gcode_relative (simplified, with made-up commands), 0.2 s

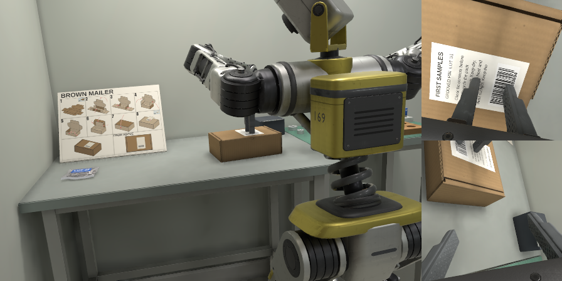R 497 -164 141, 63 59 -51, 62 1 79, 90. L 526 31 95, 0 0 -100, -100 -2 0, 31. Base. Camera -759 492 386, 95 -23 -23, -25 -97 -7

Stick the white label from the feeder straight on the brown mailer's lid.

T2 G91 G1 X-2.8 Y26.7 Z27.5 A0.3 B-0.2 C0.0 S44.7
